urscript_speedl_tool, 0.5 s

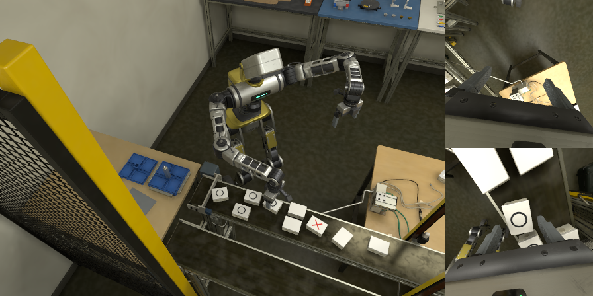R 137 1384 705, 0 100 0, -59 0 -81, 76. L 509 1199 1032, 0 100 0, 90 0 43, 110. Base. Camera 1456, -6 80 60, 100 8 0

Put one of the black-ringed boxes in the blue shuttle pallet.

speedl(in_tool([0.000, 0.000, 0.062, 0.00, 0.00, 0.00]), a=5) # right
rq_move(79) # right
speedl(in_tool([0.000, 0.000, 0.000, 0.00, 0.00, 0.00]), a=5) # left
rq_move(0) # left
set_base([0.000, 0.000, 0.000])
